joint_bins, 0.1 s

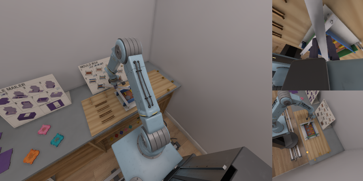R joints 10 40 13 103 -25 45 -49, 577 -8 139, 0 0 -100, 74 -67 0, 21. Torso joints 523. Base. Head -33 49. Camera 5 142 747, 55 -36 -76, -55 -84 0

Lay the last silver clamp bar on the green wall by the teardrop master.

136 126 123 132 134 125 135 41 128 128 128 128 128 128
